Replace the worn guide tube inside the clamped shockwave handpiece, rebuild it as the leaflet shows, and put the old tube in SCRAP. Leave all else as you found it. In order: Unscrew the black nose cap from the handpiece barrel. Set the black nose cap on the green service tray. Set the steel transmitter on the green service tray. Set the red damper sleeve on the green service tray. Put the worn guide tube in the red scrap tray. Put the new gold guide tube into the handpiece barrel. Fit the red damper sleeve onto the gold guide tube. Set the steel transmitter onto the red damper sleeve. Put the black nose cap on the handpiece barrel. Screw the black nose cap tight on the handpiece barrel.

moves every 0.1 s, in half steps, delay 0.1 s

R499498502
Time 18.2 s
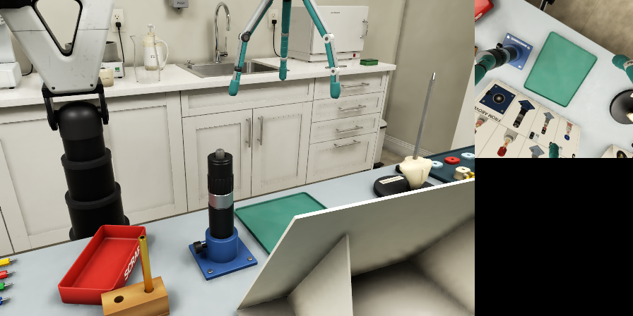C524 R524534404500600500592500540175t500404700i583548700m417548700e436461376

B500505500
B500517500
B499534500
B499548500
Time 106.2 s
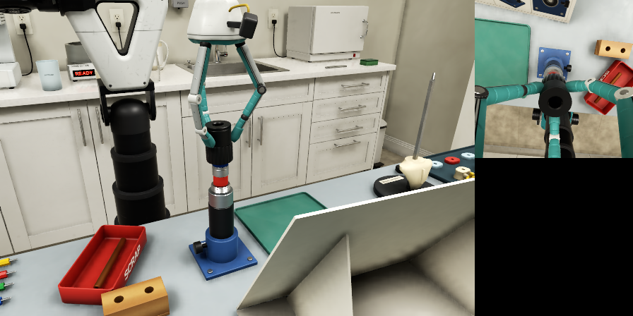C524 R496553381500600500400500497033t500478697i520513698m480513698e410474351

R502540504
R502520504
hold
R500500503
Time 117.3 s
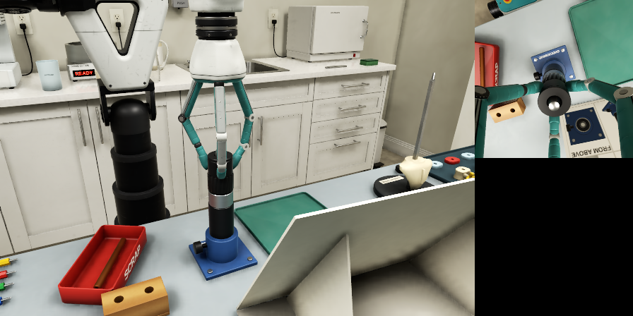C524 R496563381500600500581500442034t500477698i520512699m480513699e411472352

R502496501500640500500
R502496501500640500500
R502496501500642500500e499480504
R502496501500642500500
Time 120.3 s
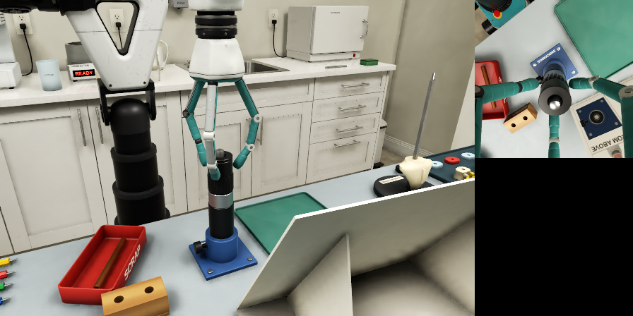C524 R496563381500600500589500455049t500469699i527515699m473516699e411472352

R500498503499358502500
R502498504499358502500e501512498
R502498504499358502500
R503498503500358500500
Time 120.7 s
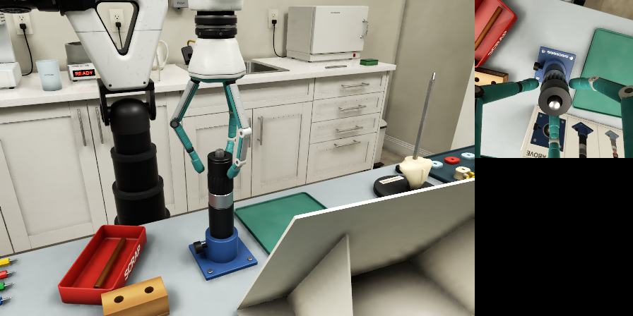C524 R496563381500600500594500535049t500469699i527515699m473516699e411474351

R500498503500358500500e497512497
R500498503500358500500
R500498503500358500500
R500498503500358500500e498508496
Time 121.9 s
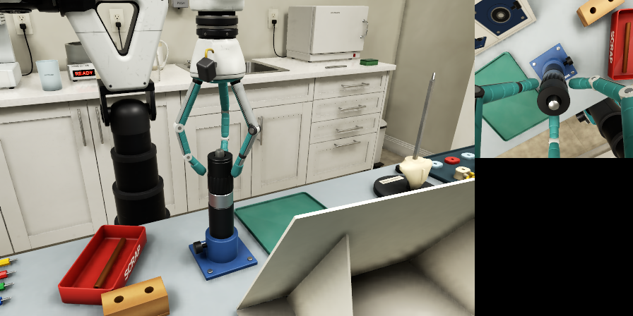C524 R496563381500600500418500558049t500469699i527515699m473516699e411478351

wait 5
R502500504
hold
hold
R502498501500502500500t500505500i496498500m503498500
R502498501500506500500
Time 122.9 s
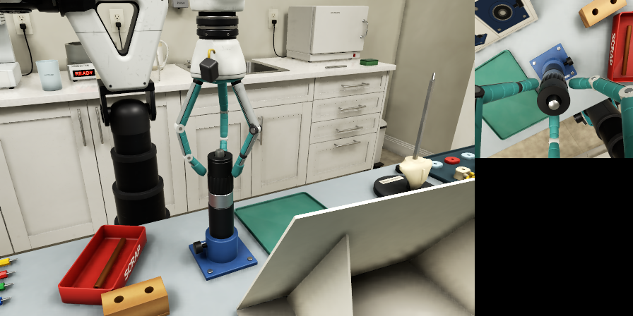C524 R496563381500600500418500557047t500471699i526515699m474516699e411478351

R502498501500508500500t500505500i496498500m503498500
R500498503500510500500t500504500i496498500m503498500
R500498503500510500500t500501500m503498500
R500498503500518500500t500499500i501500500m503498500
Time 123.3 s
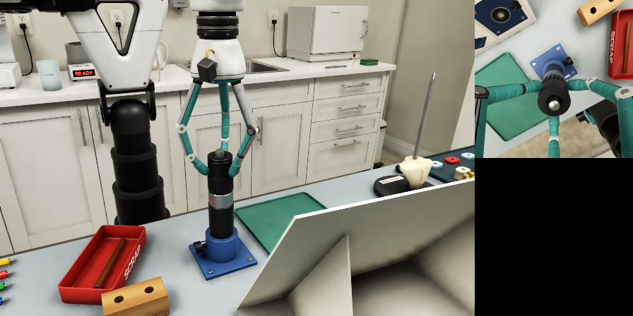C524 R496563381500600500422500562039t500474700i522513700m477514699e411478351

R500500503500552500500t500509498i490495497m508495498
R500500503500594500500t500524492i472485489m525485490
R500500503500624500500t500529489i465481485m532480486e496496499
R500498503500638500500t500526490i468482486m530481487
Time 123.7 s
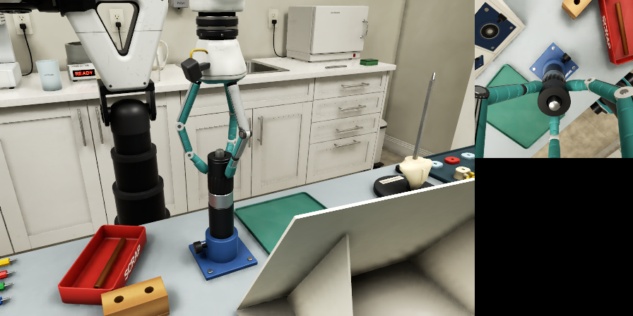C524 R496563381500600500463500593035t500477698i521512699m479513699e410478351

R501498506500640500500t500525492e500486503
R501498506500642500500i468481487m531480487
R502498504500642500500t500526491i467481486
R502498504500642500500t500530489i463478483m536478483
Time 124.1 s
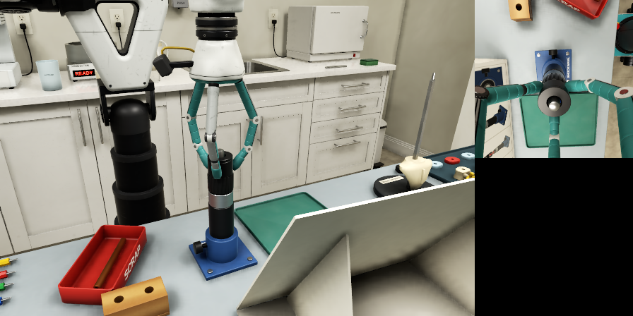C524 R496563381500600500533500594035t500477698i520512699m479513699e410476351

R502498504500642500500t500534487i459476480m540475480e503490503
R502498504500642500500t500537485i455473476m544473477
R502496504500642500500t500530489i463478483m536477483
R503498503500642500500t500526491i467481486m531480486e499488502
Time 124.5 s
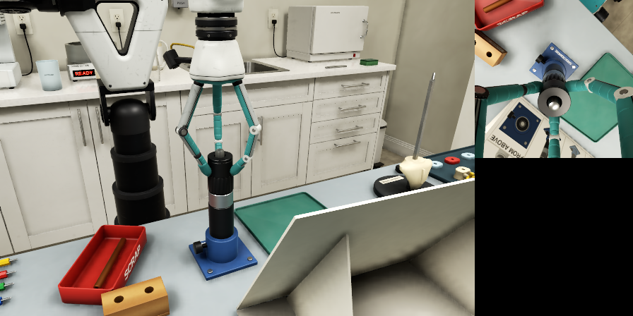C524 R496563381500600500592500540034t500477698i520512699m479513698e411475351

R503498503500642500500t500530489i463479483m535477483
R503498503500642500500t500526491i467481486m531480486
R502498501500642500500t500528490i465480484m533479485e500486503
R502498501500642500500t500532489i461477482m538476482
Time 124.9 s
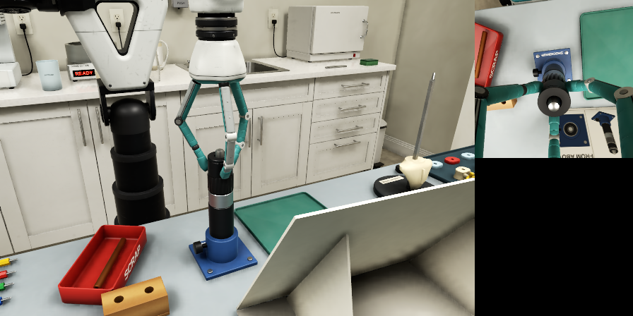C524 R496563381500600500592500460035t500477698i520512699m479513698e411473352

R502498501500640500500t500535486i457475478m542474478
R502498501500642500500t500537485i454474476m544472477
R502498501500642500500t500530490i463478483m535477484e502484504
R502496501500642500500t500525491i467481486m531480486
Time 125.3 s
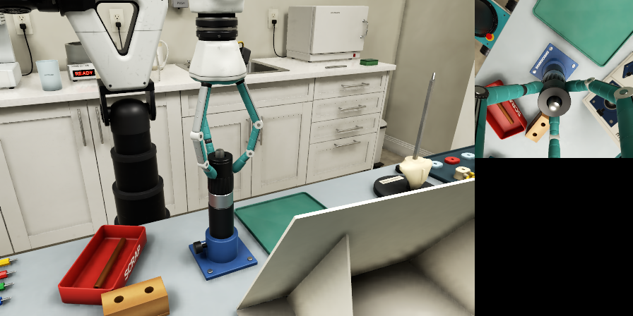C524 R496563381500600500534500406034t500477698i520512699m479513698e412471352

R502496501500642500500t500529489i463478483m535477483
R500498503500634500500t500533488i459476480m540475480
R499498502500596500500t500532488i460477481m538475481
R500498503500552500500t500526491i467481486m531480486
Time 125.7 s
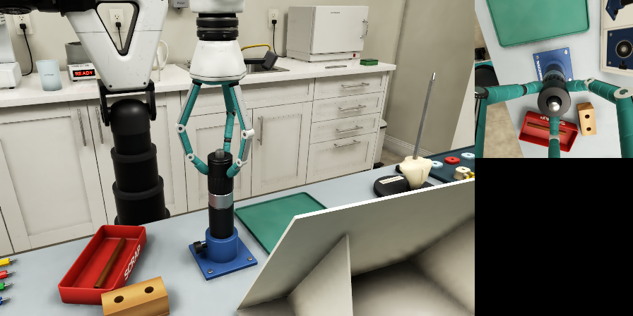C524 R496563381500600500460500408034t500477698i520512699m479513698e412468353

hold
Rt500526492
hold
Rt500528491i465480485m533478485
R499496502500498500500t500514496i482489494m517489494
R499496502500496500500t500500499i500500501m500500501
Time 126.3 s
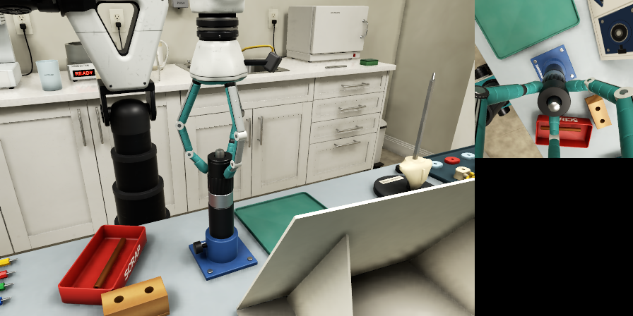C524 R496563381500600500453500412035t500477698i520512699m479513699e412468353

R500498503500492500500t500499500i501500500m499501500
R500498503500488500500t500499500i501501500m499501500e502496501
R500498503500462500500t500499500i501501499m499501499
R500498503500422500500t500498500i502501500m498501500
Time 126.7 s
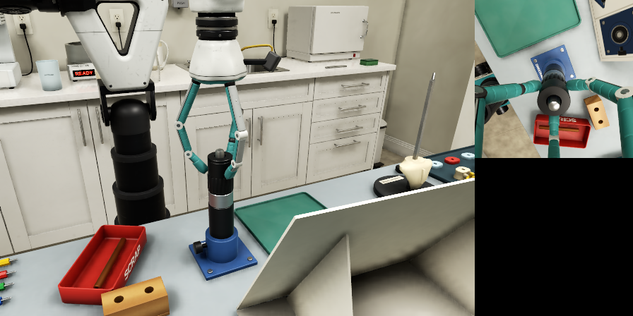C524 R496563381500600500460500408040t500474699i523514699m477514699e412468353

R500498503500386500500t500497500m498502500
R500498503500366500500i503501500m498501500e498518496
R502498501499360502500t500498500i503501500m498501500
R502500504499358502500i502501500
